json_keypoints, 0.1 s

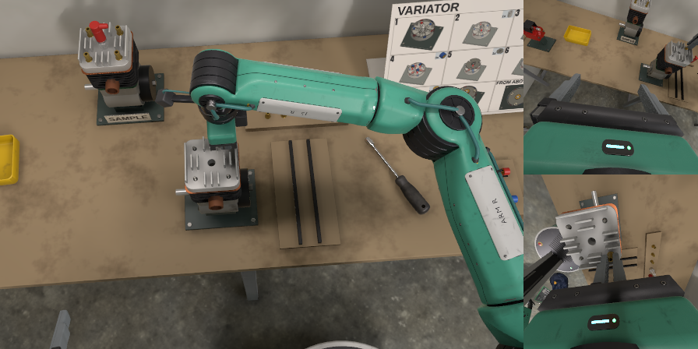R 688 -77 251, -2 0 -100, 88 -48 -2, 9. L 546 352 363, 72 -29 -64, -38 -93 -1, 110. Base. Camera 305 87 1113, 31 -20 -93, -55 -83 -1
{"right": {"points": [690.3, -77.6, 370.6, 675.4, -70.2, 250.9, 701.0, -84.1, 250.4]}, "left": {"points": [459.6, 386.3, 438.8, 521.1, 291.7, 362.1, 570.1, 412.1, 363.1]}, "base": [0.0, 0.0, 0.000]}

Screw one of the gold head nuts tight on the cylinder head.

{"right": {"points": [689.2, -78.4, 369.9, 683.0, -69.3, 250.0, 693.3, -86.4, 249.8]}, "left": {"points": [459.8, 386.0, 438.8, 521.4, 291.5, 362.0, 570.4, 411.9, 363.0]}, "base": [0.0, -0.1, 0.000]}
